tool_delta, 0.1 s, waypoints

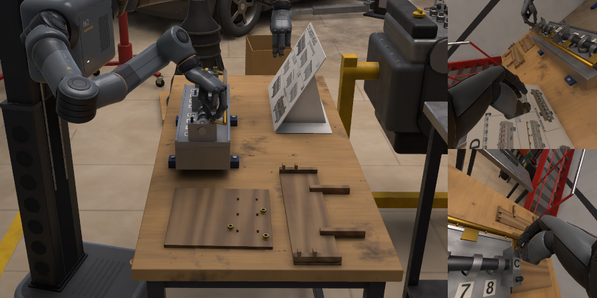R -30 673 1559, 1 99 -10, 90 -5 -43, 5, tips 17 36 124, 24 57 124, 6 57 124, -14 42 57. L 181 630 1996, 1 100 0, -2 0 100, 20, tips 17 -29 123, 25 -65 125, 6 -65 124, -13 -40 67. Base. Camera 865, 0 45 89, 100 0 0

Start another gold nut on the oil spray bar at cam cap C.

R500500499500500500503t500498500i500502500m500502500r500499500 L501501500500500500501t500500500i500501499m500501500r500500499 B500500500
